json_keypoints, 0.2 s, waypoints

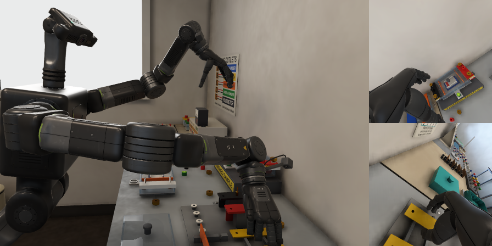R 603 -347 39, 0 0 -100, 1 -100 0, 43, tips 15 18 124, 24 75 126, 7 76 125, -10 41 66, -21 39 59. L 587 144 386, 0 0 -100, -100 0 0, 96, tips 15 12 123, 21 -106 124, 4 -106 125, -13 -107 122, -28 -104 102. Base. Camera 326 -903 442, 13 97 -19, 99 -13 3
{"right": {"points": [602.8, -347.5, 159.2, 602.7, -315.7, 39.3, 603.1, -378.8, 39.1], "thumb": [14.6, 17.6, 124.5], "index": [23.8, 75.3, 125.8], "middle": [6.5, 76.1, 125.1], "ring": [-10.1, 40.7, 65.8], "little": [-21.2, 38.6, 59.5]}, "left": {"points": [587.0, 143.7, 506.1, 529.1, 143.9, 386.1, 645.1, 143.9, 386.2], "thumb": [15.1, 12.0, 123.1], "index": [21.1, -105.6, 124.2], "middle": [4.0, -106.2, 125.3], "ring": [-12.5, -106.9, 121.5], "little": [-28.1, -104.4, 102.2]}, "base": [0.0, 0.0, 0.000]}

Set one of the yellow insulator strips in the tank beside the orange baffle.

{"right": {"points": [602.6, -347.5, 158.3, 602.7, -315.7, 38.4, 603.3, -378.8, 38.2], "thumb": [14.8, 17.9, 124.5], "index": [23.7, 75.4, 125.8], "middle": [6.5, 76.2, 125.0], "ring": [-10.1, 40.7, 66.0], "little": [-20.9, 38.6, 59.5]}, "left": {"points": [587.3, 144.9, 506.0, 529.1, 144.9, 386.1, 645.1, 144.9, 385.9]}, "base": [0.5, 0.1, 0.001]}
